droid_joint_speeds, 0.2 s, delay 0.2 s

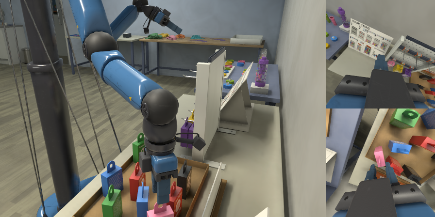R joints 63 27 55 0 -82 106, 312 -668 889, 0 0 -100, -19 98 0, 30. L joints -17 -9 141 0 -75 5, 490 88 1198, 80 -25 -54, -25 -97 7, 0. Torso joints 833. Base. Camera 258 -1136 1301, 12 92 -38, 99 -13 0

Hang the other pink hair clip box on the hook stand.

[0.00, 0.11, -0.44, 0.00, 0.33, 0.00, 0.68, 0.00, -0.01, 0.01, 0.00, 0.00, 0.00, 1.00, 0.000, 0.000, 0.000, 0.00]
